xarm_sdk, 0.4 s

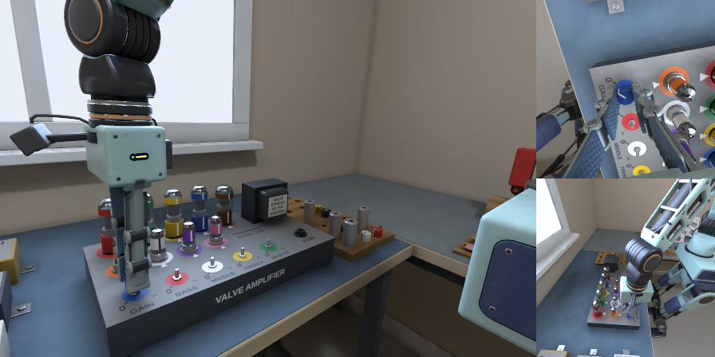R 400 321 92, -1 1 -100, 99 10 -1, 21. Base. Camera 51 382 297, 76 -60 -24, -61 -79 5
arm.set_servo_cartesian([399.8, 321.1, 91.8, -179.6, -0.6, 96.0])
arm.set_gripper_position(128)
base.move(0.0, 0.0, 0.0)

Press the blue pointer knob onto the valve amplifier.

arm.set_servo_cartesian([399.8, 321.1, 81.6, -179.6, -0.6, 96.0])
arm.set_gripper_position(58)
base.move(0.1, -0.1, 0.0)
